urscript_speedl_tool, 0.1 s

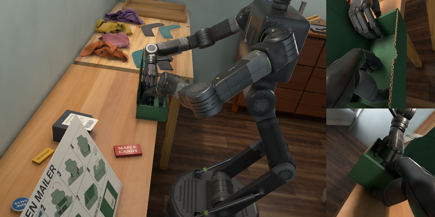R 47 753 1346, 3 92 -40, 6 -40 -91, 17, tips 16 30 123, 20 63 125, 4 63 125, -13 61 121, -27 64 109. L 65 763 1207, 0 100 -1, 51 -1 -86, 54, tips 15 -12 124, 21 -81 125, 4 -81 125, -13 -82 121, -27 -84 109. Base. Camera 1580, 7 53 84, 99 -13 0

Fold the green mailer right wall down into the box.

speedl(in_tool([0.000, 0.000, 0.000, 0.00, 0.00, 0.00]), a=5) # right
rq_move(224) # right
set_thumb([-0.003, -0.034, 0.012]) # right
set_index([-0.004, 0.015, 0.008]) # right
set_middle([-0.004, 0.012, 0.002]) # right
set_ring([0.000, 0.023, 0.000]) # right
set_little([-0.002, 0.022, 0.000]) # right
speedl(in_tool([0.000, 0.000, 0.000, 0.00, 0.00, 0.00]), a=5) # left
rq_move(113) # left
set_thumb([0.000, 0.000, 0.000]) # left
set_index([0.000, 0.000, 0.000]) # left
set_middle([0.000, 0.000, 0.000]) # left
set_ring([0.000, 0.000, 0.000]) # left
set_little([0.000, 0.000, 0.000]) # left
set_base([0.000, 0.000, 0.00])
